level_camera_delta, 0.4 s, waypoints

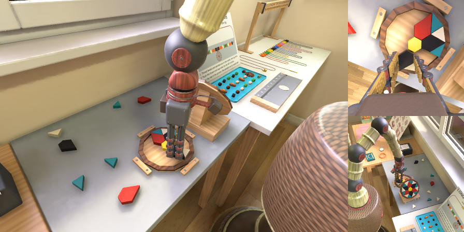R 28 396 336, 0 100 0, 24 0 97, 36. Camera 1202, 3 64 77, 100 -5 0

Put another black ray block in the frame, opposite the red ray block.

R500508503501499500497
